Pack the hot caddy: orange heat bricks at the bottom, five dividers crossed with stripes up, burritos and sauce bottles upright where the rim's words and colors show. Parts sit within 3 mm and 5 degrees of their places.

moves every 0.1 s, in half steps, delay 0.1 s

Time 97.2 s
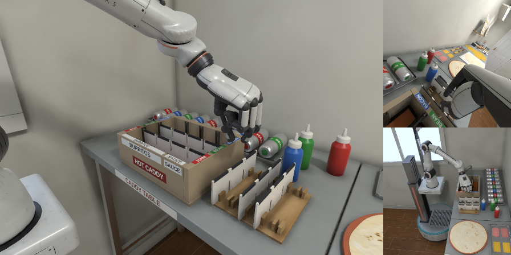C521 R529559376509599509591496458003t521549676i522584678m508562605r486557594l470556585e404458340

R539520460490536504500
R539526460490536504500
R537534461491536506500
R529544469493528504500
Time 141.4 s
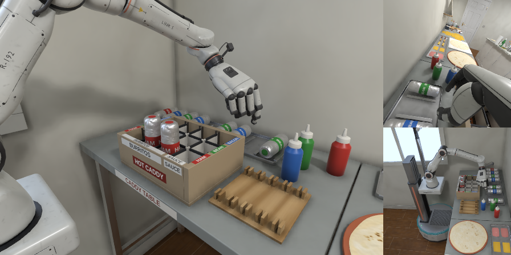C521 R547562425524596517557501418032t522529677i521604678m509561605r486557594l470556584e433476372

R599538530499482499500
R597540531499480499500
R594540528501482499500
R579532524501486499500
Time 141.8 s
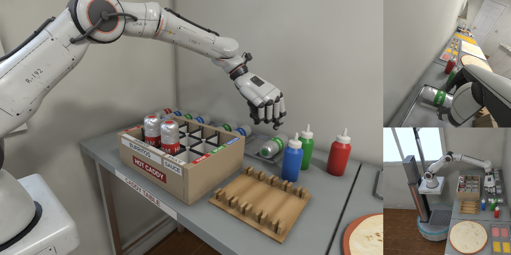C521 R568571432520596519568500426032t522529677i521604678m509561605r486557594l470556584e448491379

R559524518500488497500
R531512512
R508504503
hold
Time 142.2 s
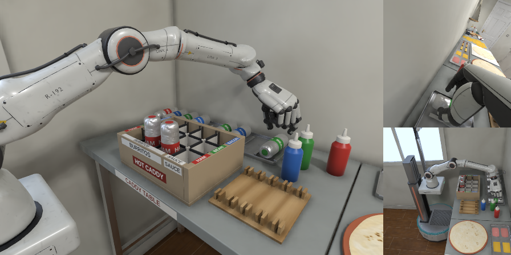C521 R581577436517597520574500432032t522529677i521604678m509561605r486557594l470556584e458506382

hold
hold
hold
R497498500
R497496500
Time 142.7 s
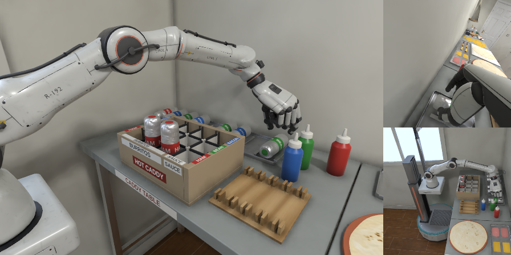C521 R581577436519596520574500432032t522529677i521604678m509561605r486557594l470556584e457505382

hold
hold
R499500499
R501506496500502500500
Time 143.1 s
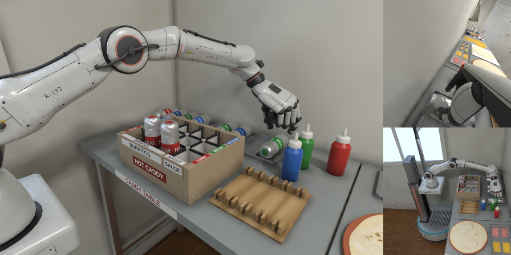C521 R581576436519596520574500432032t522529677i521604678m509561605r486557594l470556584e457505382

R504516493500506500500
R504530493
R500540497
R499544499
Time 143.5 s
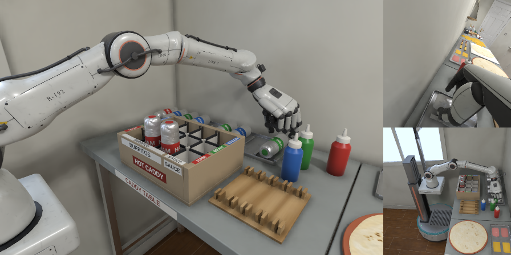C521 R582582435519596520572500430032t522529677i521604678m509561605r486557594l470556584e458508382

R499542499t500503500i500498500
R499526499t500505500i500496500
R497510497t500505500i500496500
Rt499500500i499500500
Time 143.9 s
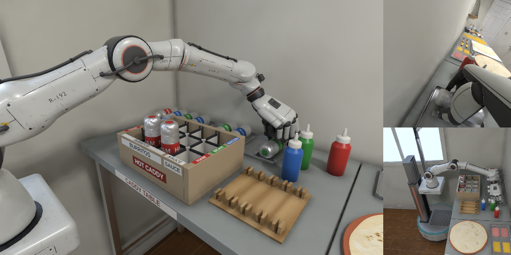C521 R582589435519596520572500430029t522532677i521602678m509561605r486557594l470556584e459510383

Rt500504499i501495499m500500499r500500499
Rt500509498i501489498m500500496r500500496l500500496
Rt501514497i502486497m500499495l501500496
R497492500m500500495r500500496l501501496
R494470497i501487498m500500495r500500496l501501496
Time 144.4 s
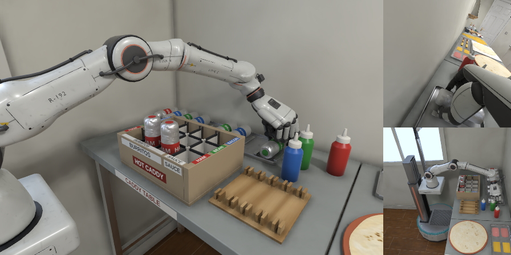C521 R582589435519596520572500430026t521533676i522601678m509561602r486557591l470556581e459510383

R492442491m500500495r500500496
R483422483m500500496r500501496l500501497
R475420474m500500496r500501496l500501497
R471418470m500500496r499501496l500501497
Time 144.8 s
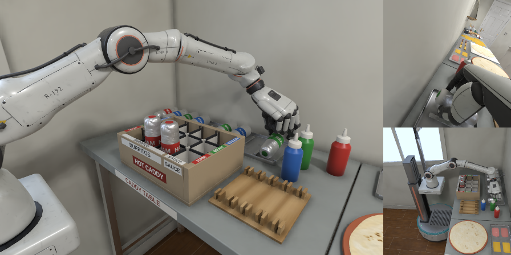C521 R580580434519596520572500430025t521534676i521600678m509561595r486557586l470557577e457503381

R471418470
R471416470m500501497r499501497l500501498
R468414473501498501500
R450422474501490501500
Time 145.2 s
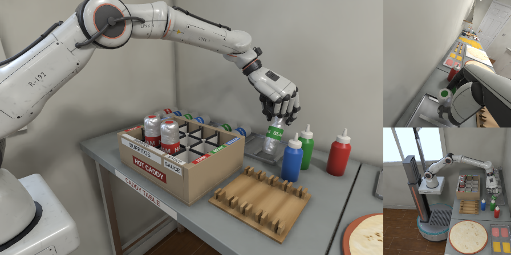C521 R574563427520596520572500430025t521534676i521600678m509561591r486558582l469558574e450490375

R431430475501482499500m500502499r500502499l500501499
R417438477503476497500
R407440481503472497500
R403446483504470499500r500502499
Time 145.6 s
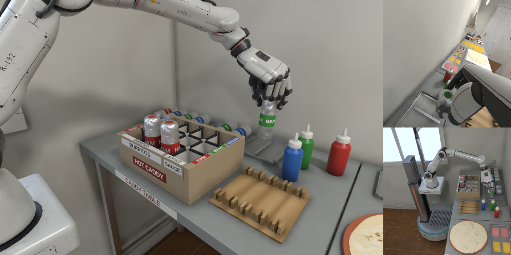C521 R561548423519595524580500440026t521534676i521600678m509564589r486560580l469560572e435473365

R401450484507468499500
R401456481507468499500
R399462476506468500500
R397468469506470500500
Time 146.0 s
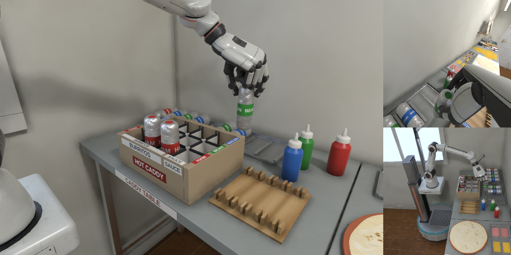C521 R540537420515594532592499460026t521534676i521600678m509564589r486561579l469560572e414461350

R400474463506472500500
R402480456504476501500
R403484452503480503500
R405492448503480503500
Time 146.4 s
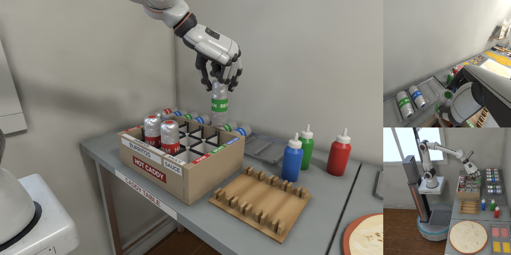C521 R518532413509592538598499479026t521534676i521600678m509564589r486561579l469560572e393457335

R409498446503482503500
R427508454503486503500
R448514467503492503500
R472512483500496503500
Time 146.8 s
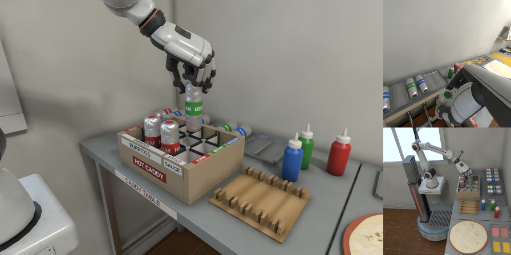C521 R498532402505591541600499491026t521534676i521600678m509564589r486561579l469560572e373460323

R492504494
hold
hold
hold
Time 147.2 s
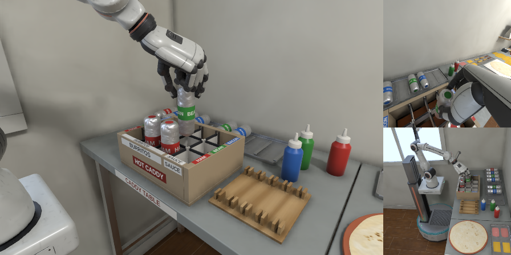C521 R494534400503591541600499493026t521534676i521600678m509564589r486561579l469560572e369461322

hold
hold
R501498499
hold
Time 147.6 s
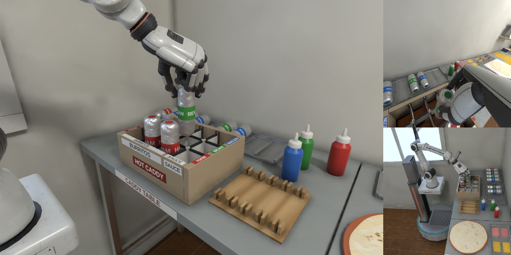C521 R494534400503591541600500493026t521534676i521600678m509564589r486561579l469560572e370461322

hold
R500516494
R502540493
R501566496
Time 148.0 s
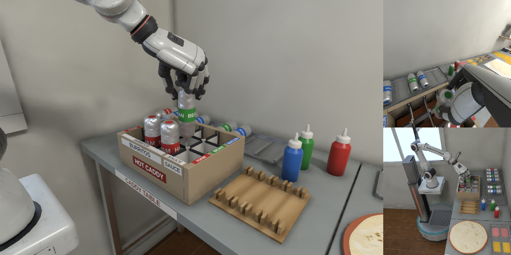C521 R495537400503591541600500493026t521534676i521600678m509564589r486561579l469560572e370461322

R500582497
R499580499
R499566499
R499536499
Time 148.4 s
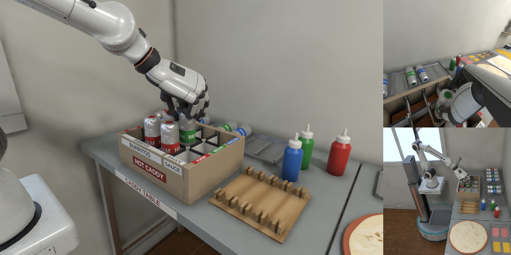C521 R495553399503591541600500493026t521534676i521600678m509564589r486561579l469560572e374460325

R500514500t502509498i501491498
R498500507t500503500i500497500
R497500514t500499500i500501500
Rt500499500i500501500
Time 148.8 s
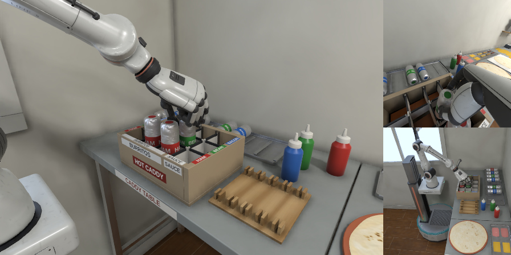C521 R495557401503591541600500493028t521533676i521600678m509564589r486561579l469560572e376459326

Rt500499500i500502500
Rt500498500i500502500
R500500500t500495500i500505500m500499502r500499502l500499502
Rt500494500m500499508l500500504
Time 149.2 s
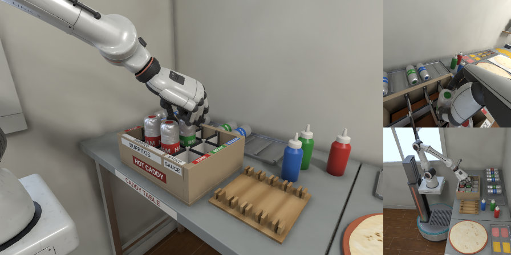C521 R494557401503591541600500493032t521531676i521603678m509564589r486561579l469560572e377459326

Rm500497511r500497508l500498505
R499494499t500499500m500498510r500498505l501497508
R499470499m500500507r500496506l501498505
R501446501t500503500i500497500m500501505r500499508l501498506
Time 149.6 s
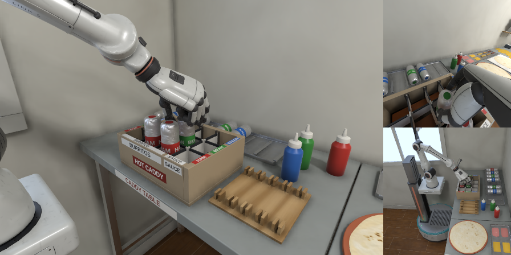C521 R494556401503591541600500493037t521526676i521607678m509561601r486558586l469557580e377459326

R511442520499504501500t500504500i500496500r500500506
R522456540499510501500t500502500i500498500r500501504l501499503
R534480559496514501500t501504500i501496500
R541504571496518501500t500500501i500499500
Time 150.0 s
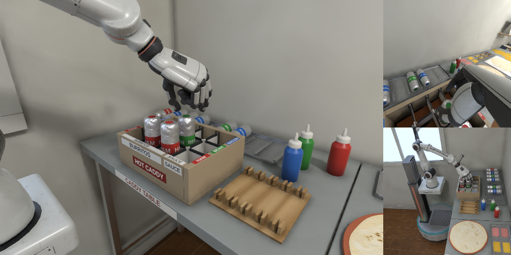C521 R498545407505591540599500488032t521529676i521604678m509562605r486557593l470555584e377459325

R548520584496522501500t500499500
R551530587496522499500t500499500i500501500
R552534589496522499500i500501500
R551536590497524500500
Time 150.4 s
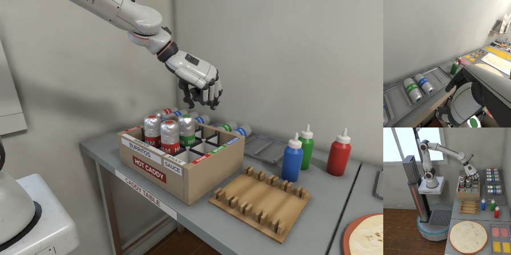C521 R508550425510593535596501472032t521529677i522603678m509562605r486557594l470555585e396457337

R551540590497524500500
R551542587497522500500
R550542586496522501500
R548542584496522501500
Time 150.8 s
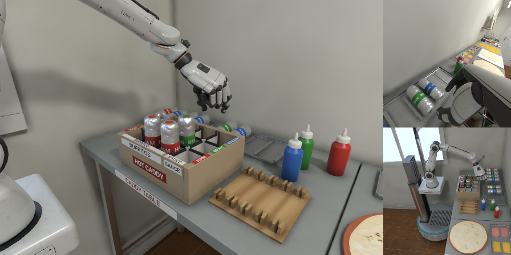C521 R520559444514594530590501456032t521529677i522604678m509562605r486557594l470555585e414463359

R550544586497522500500
R548544581497522500500
R544540574499520501500
R541536569500518500500
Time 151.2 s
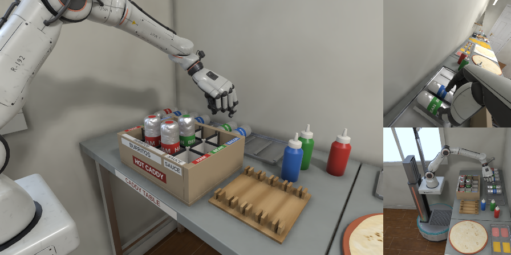C521 R531569462517596523581500441032t521529677i522604678m509562605r486557594l470555585e428478381

R537532561500514500500
R529526550500510500500
R521514530500508500500
R508504511
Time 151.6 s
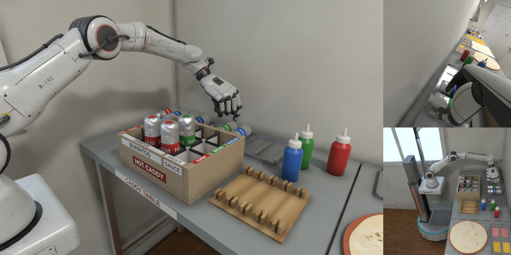C521 R538576474517596520574500433032t521529677i522604678m509562605r486557594l470555585e437498396

hold
hold
hold
hold
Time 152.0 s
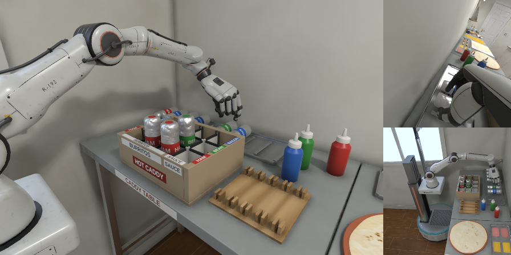C521 R539577475518596520574500432032t521529677i522604678m509562605r486557594l470555585e438502398

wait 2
R499496496
hold
R500498497
hold
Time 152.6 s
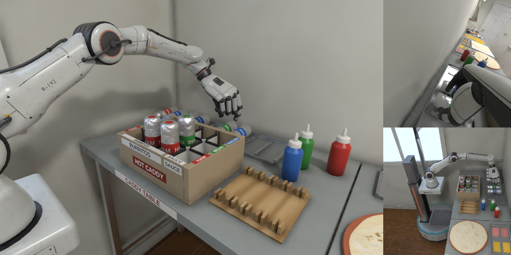C521 R539576475518596520574500432032t521529677i522604678m509562605r486557594l470555585e438502398

R501500496
R504504493501502499500
R507514490501504499500
R504530493
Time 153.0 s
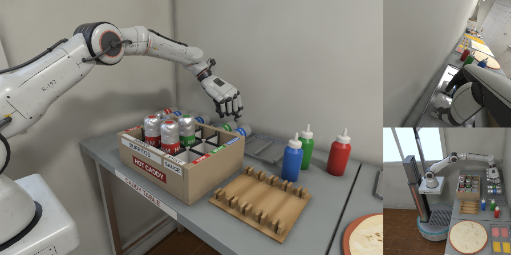C521 R540578474519596521573500432032t521529677i522604678m509562605r486557594l470555585e439502398

R501542496500502500500
R499546499
R499542499t500503500i500497500
R499526499t500505500i500499500
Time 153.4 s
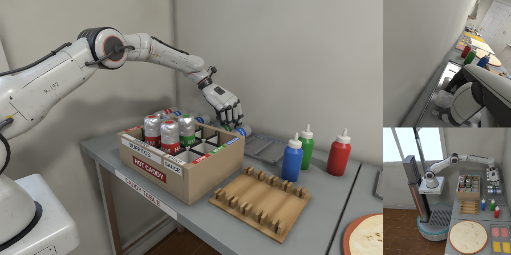C521 R540587474519596520572500431032t521529677i522604678m509562605r486557594l470555585e440504399

R499510499t500505500
Rt500501500i500497500
Rt500505499i500491499m500500498r500500498l500501498
R500500497t500510498i501486497m500499495r500500496l501500496
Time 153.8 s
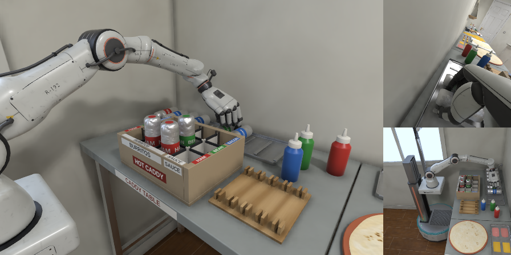C521 R540589474519596520572500431029t522532677i522603678m509562605r486557594l470555585e440506399

Rt501513497i502486497r500500496l501501496
R500494497t501514497i501486497m500500495r500500496l501501496
R497472494t501514497m500500495r500500496l501501496
R493446490r500500496
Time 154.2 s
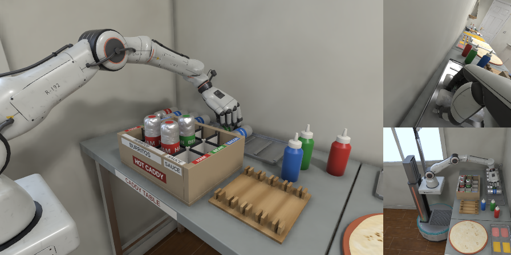C521 R540589474519596520572500431026t521533676i522600678m509561599r486557588l470557580e440506399

R483424483m500500496r499501496l500501497
R476418476m500500496r499501496l500501497
R474418470
R472420468m500501496r500501497l500501497
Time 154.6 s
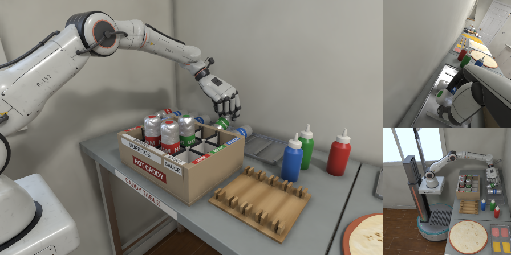C521 R536574470519596521572500431026t521534676i521600678m509561593r486558583l470558575e437496395

R474420470
R475418471499496501500
R474428467500484500500m500502498r499502498l500501499
R472442463501470499500
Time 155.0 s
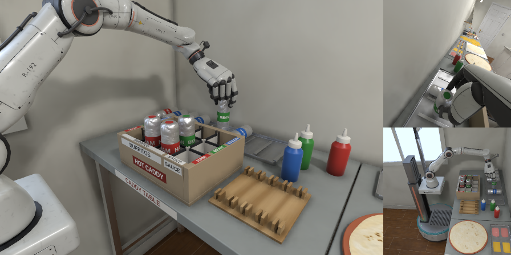C521 R531557464519596521574500433026t522534676i521600678m509563590r486558581l469559573e431485387

R472456463501464499500
R475464468501464499500
R478472474501464499500
R481472474501464499500
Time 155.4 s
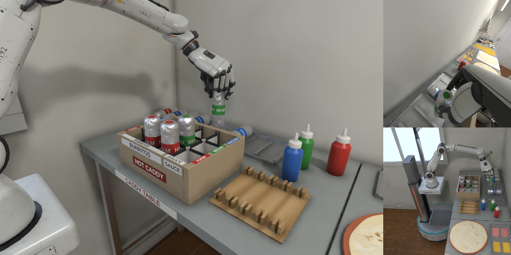C521 R525549458514595527589500455027t521534676i521600678m509564589r485560580l469560572e422471373

R482472473503464500500
R481474474503462500500
R482476476503462500500
R483478477503462500500
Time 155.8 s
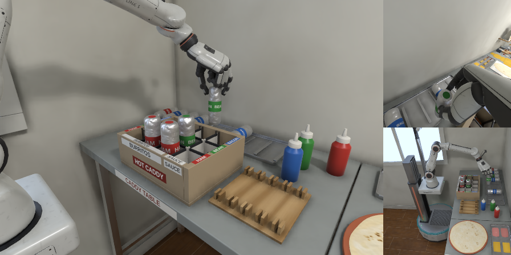C521 R520544453506595531598500482027t521534676i521600678m509564589r485560580l469560572e416464361

R485478479503464500500
R483480477503464500500
R483480477504466501500
R485482479504466501500
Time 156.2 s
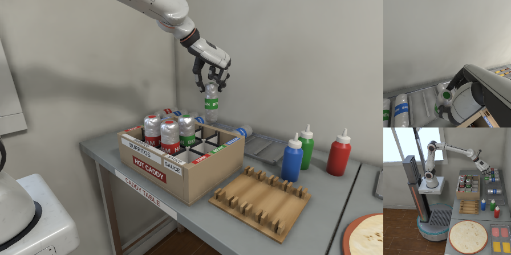C521 R516540449498595533600499509027t521534676i521600678m509564589r485560580l469560572e411460352

R486482480501468501500
R486484480501470501500
R485484479503470503500t500513498r500502499
R482486478503470503500
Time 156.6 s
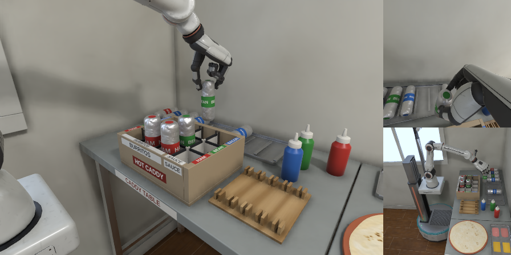C521 R513537445490594532595499532027t521534676i521600678m509564589r485560580l469560572e409459348

R481486477504468501500
R478486474503466503500
R475486471503464503500
R472484468503462503500
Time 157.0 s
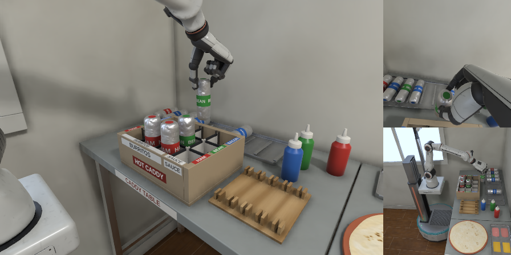C521 R509535440481594530584499554026t521534677i521600678m509564589r486561579l469560572e409459345

R469486466503462503500
R467486463503462503500
R461488460501462504500
R458490457501462504500
